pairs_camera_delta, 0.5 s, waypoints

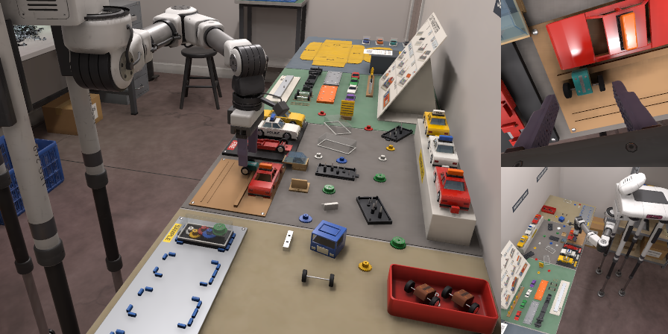R -6 -31 1061, 0 88 48, -30 46 -84, 65. Base. Camera 1322, 1 -88 -47

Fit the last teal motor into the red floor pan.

position x=+1 y=+22 z=+13 rotation rx=+0.0 ry=-0.5 rz=-0.2 | base forward=+0 left=+0 turn_left=+0.0
